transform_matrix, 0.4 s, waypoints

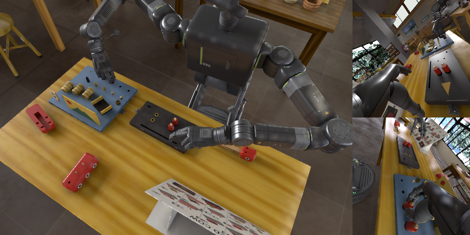R 264 -452 32, 0 0 -100, 64 77 -1, 14, tips 15 32 124, 24 61 126, 6 61 125, -10 40 59, -21 40 54. L 441 20 81, 14 -41 -90, -30 85 -43, 96, tips 15 12 123, 23 -106 124, 6 -106 125, -10 -40 66, -21 -39 60. Base. Camera 851 164 900, -50 -23 -83, -43 90 1
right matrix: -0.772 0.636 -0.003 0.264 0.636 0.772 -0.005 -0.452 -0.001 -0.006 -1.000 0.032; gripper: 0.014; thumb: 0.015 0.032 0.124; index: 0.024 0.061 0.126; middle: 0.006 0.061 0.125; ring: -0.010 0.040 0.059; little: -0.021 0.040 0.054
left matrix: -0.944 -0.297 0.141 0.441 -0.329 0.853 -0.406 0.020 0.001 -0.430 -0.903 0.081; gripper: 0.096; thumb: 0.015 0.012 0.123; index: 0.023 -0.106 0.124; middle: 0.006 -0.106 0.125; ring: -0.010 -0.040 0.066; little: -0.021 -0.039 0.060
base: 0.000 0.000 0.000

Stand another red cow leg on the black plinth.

right matrix: -0.819 0.574 -0.002 0.269 0.574 0.819 -0.004 -0.439 0.000 -0.004 -1.000 0.061; gripper: 0.000; thumb: 0.017 0.046 0.120; index: 0.022 0.051 0.123; middle: 0.006 0.055 0.122; ring: -0.010 0.041 0.057; little: -0.021 0.041 0.052
left matrix: -0.944 -0.298 0.140 0.441 -0.329 0.853 -0.406 0.019 0.001 -0.430 -0.903 0.081; middle: 0.005 -0.106 0.125
